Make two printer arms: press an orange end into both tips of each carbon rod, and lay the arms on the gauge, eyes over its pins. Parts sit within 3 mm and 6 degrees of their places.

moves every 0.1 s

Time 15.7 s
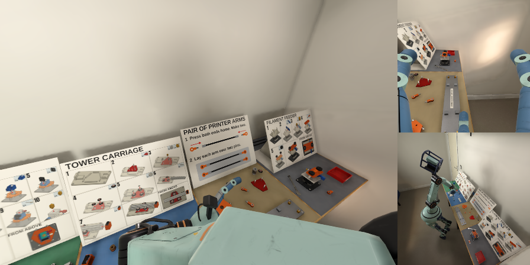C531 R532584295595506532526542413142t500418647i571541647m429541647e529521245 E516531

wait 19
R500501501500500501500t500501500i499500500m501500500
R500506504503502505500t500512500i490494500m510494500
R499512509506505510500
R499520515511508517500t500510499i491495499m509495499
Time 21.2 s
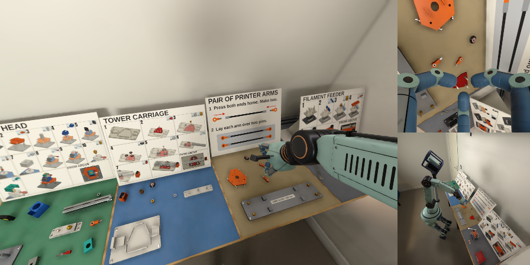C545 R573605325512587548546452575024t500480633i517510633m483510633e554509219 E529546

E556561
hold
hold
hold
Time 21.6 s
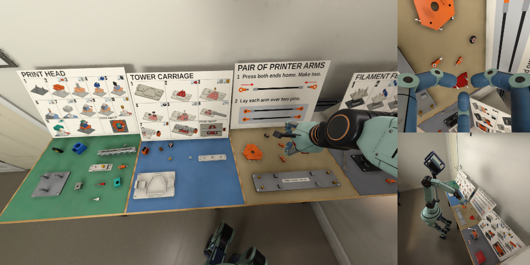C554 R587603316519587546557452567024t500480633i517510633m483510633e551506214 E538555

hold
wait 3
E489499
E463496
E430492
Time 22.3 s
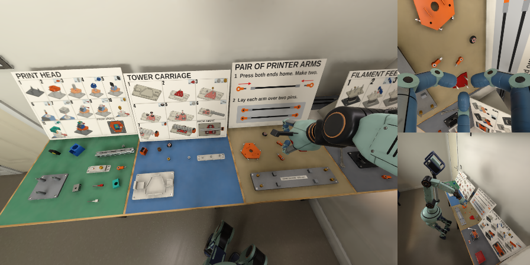C554 R583603320517587547554452570024t500480633i517510633m483510633e552506216 E535555

E399489
E380487
E375487
E388488
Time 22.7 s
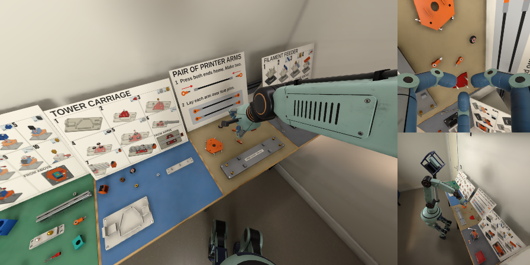C552 R543603344498587550522452585024t500480633i517510633m483510633e555507237 E513552

E418491
hold
hold
hold
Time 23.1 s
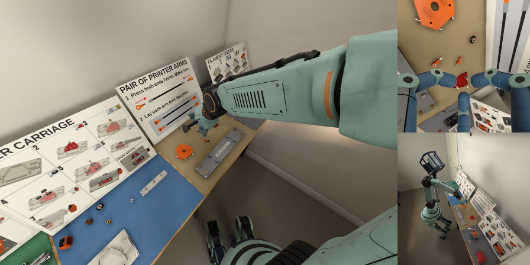C550 R502604351481587546492452587024t500480633i517510633m483510633e550507254 E492550

hold
hold
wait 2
R500499500
R500494500501500500500e500495499
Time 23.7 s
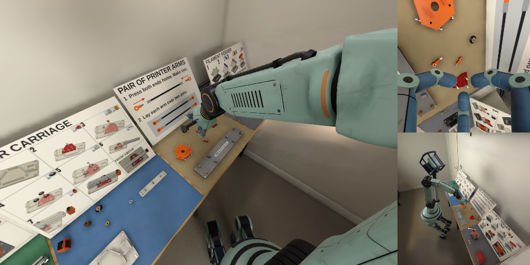C550 R501604351480587546491452587024t500480633i517510633m483510633e550507255 E492550

R500487500e500488499
R500481500e500482499
R500477500e500480498
R500475501e500480498
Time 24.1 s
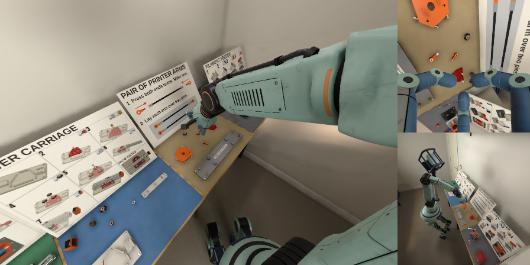C550 R501602352480586546491451587024t500480633i517510633m483510633e550508255 E492550

R500477501e500480499
R500477501e500480499
R500480500e500480500
R500480500e499479500
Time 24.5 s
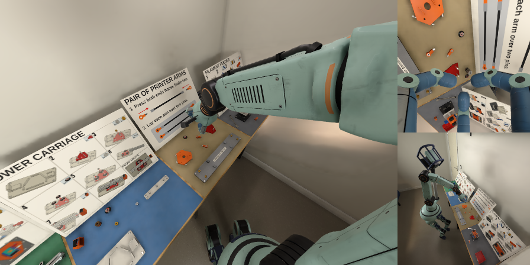C550 R501601353480586547491451587024t500480633i517510633m483510633e550508255 E492550

R500479501e499478501
R500477501e499477500
R500479500e499477501
R500480500e499476501
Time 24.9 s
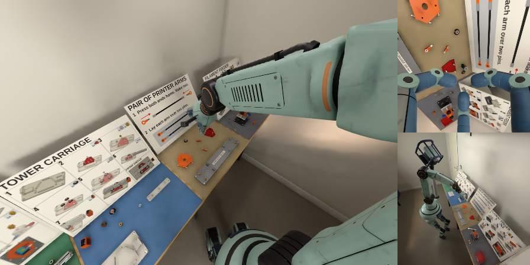C550 R501601353480586546491451587024t500480633i517510633m483510633e549507255 E492550

R500480500e498476502
R500485500e498476503
R500492499e497481505
R500499499
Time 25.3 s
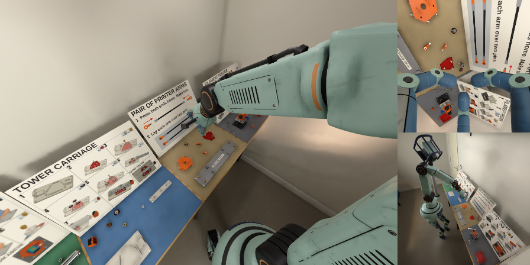C550 R501604354480586547491451587024t500480633i517510633m483510633e548507257 E492550

R500502499
hold
hold
hold
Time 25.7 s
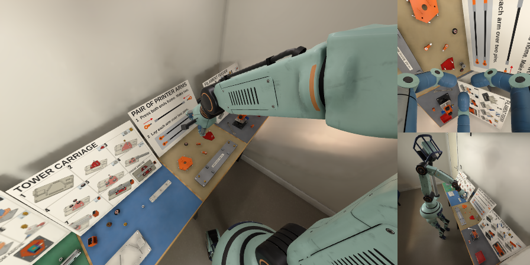C550 R501605354480586546491451587024t500480633i517510633m483510633e548506258 E492550

hold
B501498501
B503496504
B505493506
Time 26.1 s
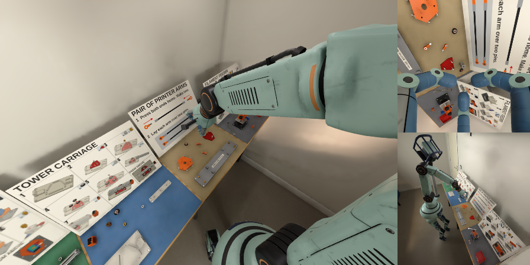C550 R501605354480586546491451587024t500480633i517510633m483510633e549506258 E492550

B507490508
B509487510
B510484513
B512482515
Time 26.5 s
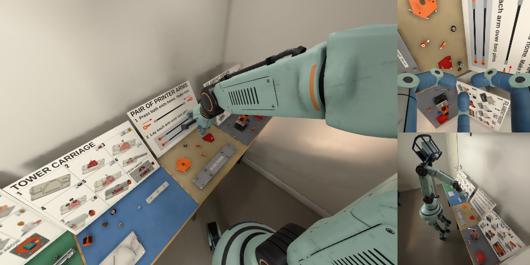C550 R501605354480586546491451587024t500480633i517510633m483510633e548506257 E492550

B514480517
B516478518
B517475521
B518473522
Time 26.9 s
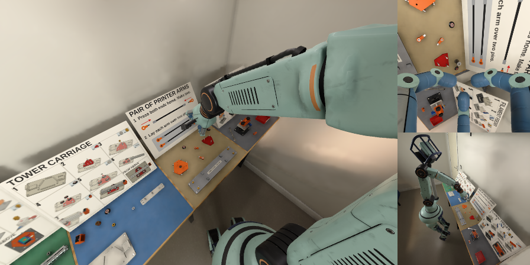C550 R501605354480586546491451587024t500480633i517510633m483510633e547506256 E492550

B520471524
B521469525
B522468527
B524466528
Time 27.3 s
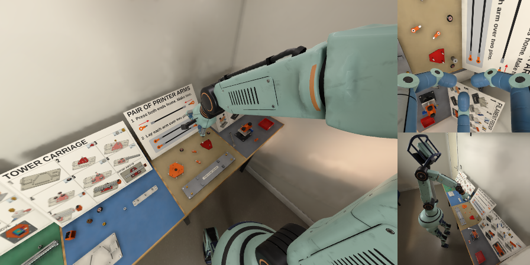C550 R501605354480586546491451587024t500480633i517510633m483510633e548506257 E492550

B525465529
B526464530
B526463532
B526462532
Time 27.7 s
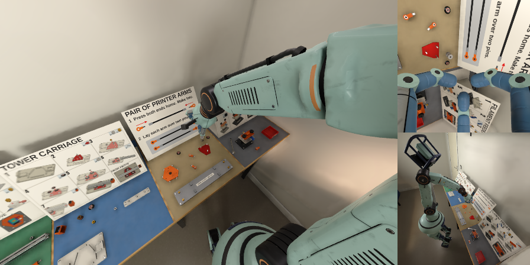C550 R501605354480586546491451587024t500480633i517510633m483510633e546506256 E492550

B527461532
B528460532
B528461532
B528461533
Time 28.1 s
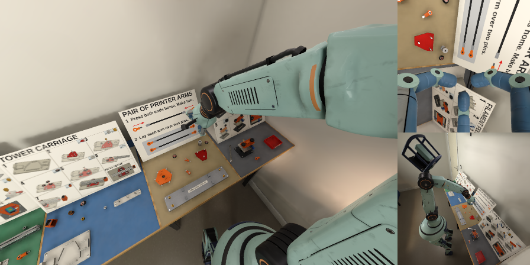C550 R501604354480586546491451587024t500480633i517510633m483510633e546506256 E492550

B528461534
B527461533
B526462532
B526462531
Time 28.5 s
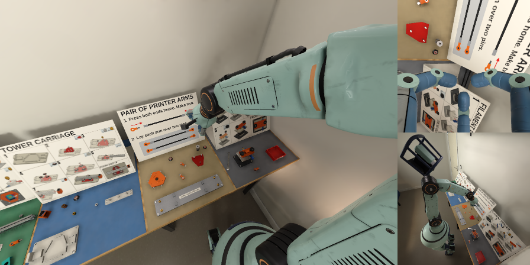C550 R501605354480586546491451587024t500480633i517510633m483510633e546506256 E492550

R500500500 B526463530
B525464530
B525465529
B523467527
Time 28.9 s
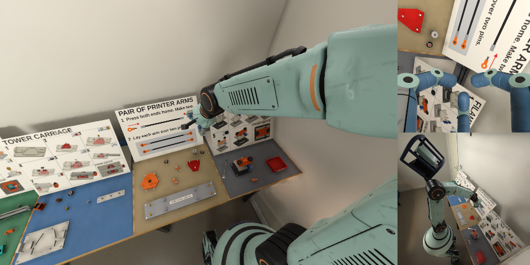C550 R501605354480586546491451587024t500480633i517510633m483510633e546506256 E492550

B522469526
B521470525
B519472523
B518474522
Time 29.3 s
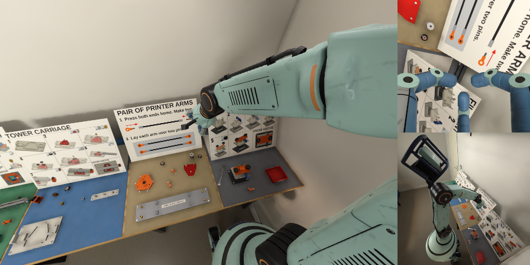C550 R501605354480586546491451587024t500480633i517510633m483510633e547506256 E492550

B516476520
B514478518
B513481516
B511484513
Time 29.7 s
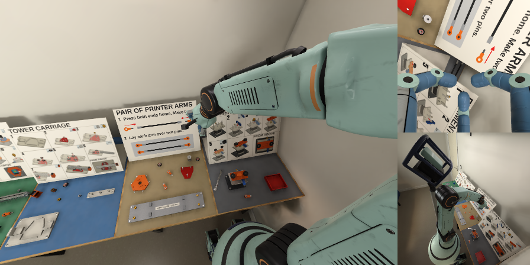C550 R501605354480586546491451587024t500480633i517510633m483510633e547506256 E492550

B510486511
B508488510
B506491508
B504494505
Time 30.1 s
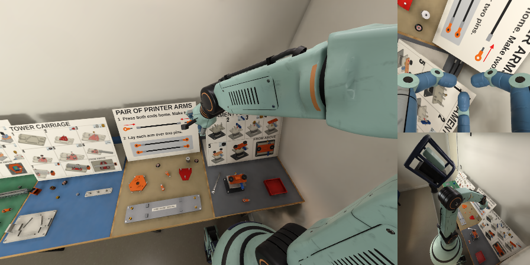C550 R501605354480586546491451587024t500480633i517510633m483510633e548506257 E492550

B502496502
hold
hold
hold
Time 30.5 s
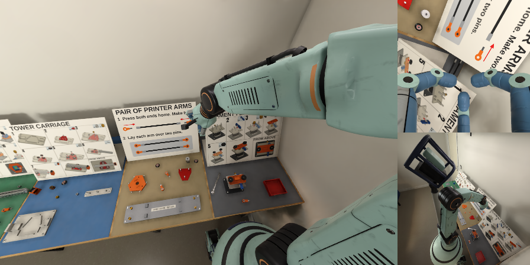C550 R501604354480586546491451587024t500480633i517510633m483510633e548506257 E492550

hold
hold
R506496502500500498500
R513490505499501496500
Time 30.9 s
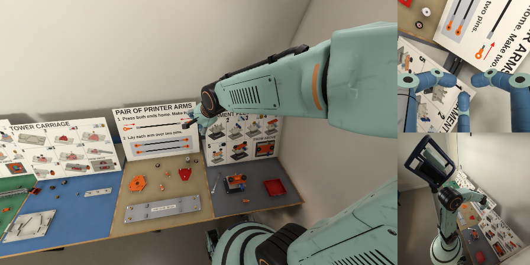C550 R502604354481587546491451587024t500480633i517510633m483510633e549506257 E492550

R526482512497501494500
R537477520496501492500
R544479528495501492500
R545485533493501494500
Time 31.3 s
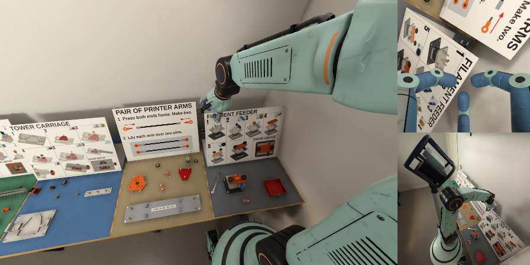C550 R519595363491591540487459590024t500480633i517510633m483510633e549507259 E492550

R543489537492500495500
R542492540491500496500
R539494543490500497500
R536498546488500498500
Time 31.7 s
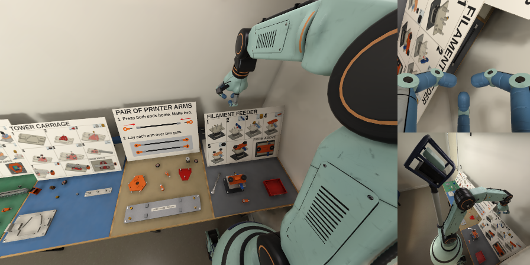C550 R537591381495597526485474595024t500480633i517510633m483510633e548511276 E492550

R531506548486501497500
R527516547486501497500
R519532539487500497500
R512544528489500498500
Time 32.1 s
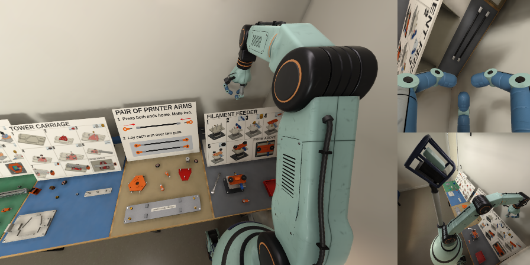C550 R548601397499600505485495599024t500480633i517510633m483510633e550529304 E492550

R505542515493500498500
R501531505497500499500
R499516501
R500506500
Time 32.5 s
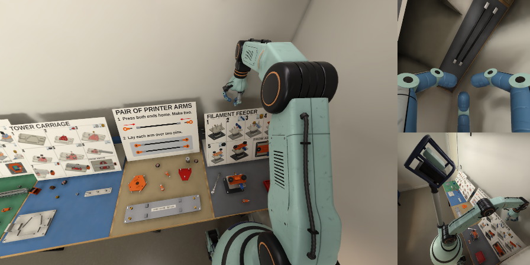C550 R549612400500600500485500599024t500480633i517510633m483510633e550538314 E492550

hold
hold
R500506500
R500514500
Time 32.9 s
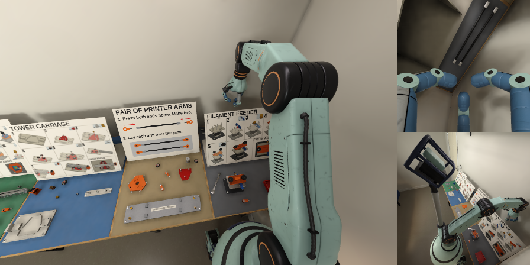C550 R549614400500600500485500599024t500480633i517510633m483510633e550538314 E492550

R500528500499500500500
R500540500
R500547500499500500500
R500548500498500499500
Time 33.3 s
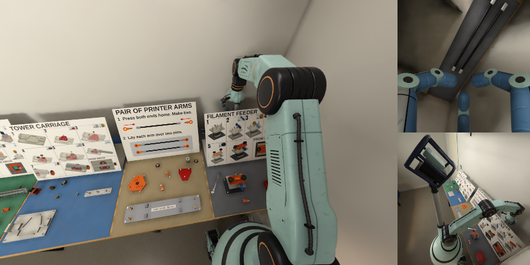C550 R549632400500600498485502599024t500480633i517510633m483510633e550542317 E492550

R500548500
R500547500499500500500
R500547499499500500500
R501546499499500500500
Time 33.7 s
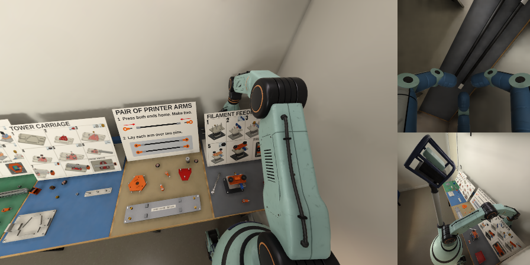C550 R549652399501600496485504599024t500480633i517510633m483510633e550550323 E492550

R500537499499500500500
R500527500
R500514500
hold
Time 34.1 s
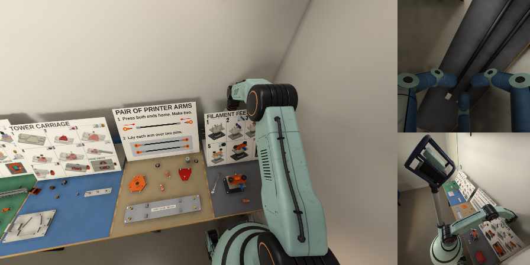C550 R549662399501600495485505599024t500480633i517510633m483510633e550557326 E492550

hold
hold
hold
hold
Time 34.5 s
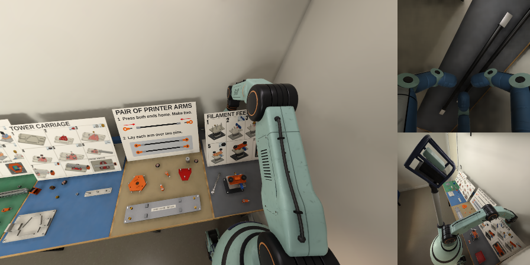C550 R549662399501600495485505599024t500480633i517510633m483510633e550557326 E492550

hold
R494505501
R488510502499500500500
R483517503
